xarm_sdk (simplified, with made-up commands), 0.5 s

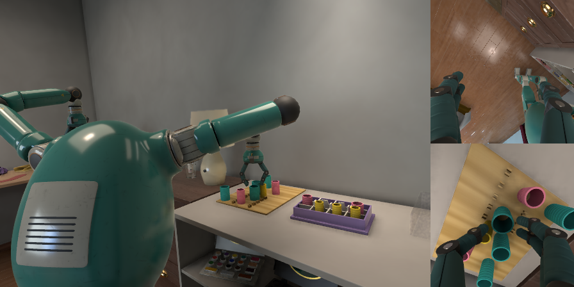R 436 -415 87, 0 1 -100, 1 100 1, 48, tips 0 -33 145, 12 32 147, -12 32 146. L 376 379 300, 0 0 -100, 0 -100 0, 126, tips 0 75 145, 12 -74 147, -12 -74 147. Base. Camera -668 -456 404, 98 18 -12, 17 -98 -7
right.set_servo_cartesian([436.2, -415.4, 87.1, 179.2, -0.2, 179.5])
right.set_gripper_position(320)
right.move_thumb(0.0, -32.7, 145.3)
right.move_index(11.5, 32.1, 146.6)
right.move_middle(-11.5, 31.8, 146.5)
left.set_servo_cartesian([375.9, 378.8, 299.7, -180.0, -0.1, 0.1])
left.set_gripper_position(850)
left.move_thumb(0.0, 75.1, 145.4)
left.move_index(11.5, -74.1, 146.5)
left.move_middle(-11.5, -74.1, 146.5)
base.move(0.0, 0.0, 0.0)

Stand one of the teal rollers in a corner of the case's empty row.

right.set_servo_cartesian([435.2, -416.2, 63.0, 179.6, 0.1, 179.6])
right.set_gripper_position(149)
right.move_thumb(0.0, -24.8, 145.3)
right.move_index(11.5, 24.1, 146.6)
right.move_middle(-11.5, 24.0, 146.5)
left.set_servo_cartesian([376.0, 378.8, 299.6, -180.0, -0.1, 0.1])
base.move(-0.1, 0.0, 0.0)
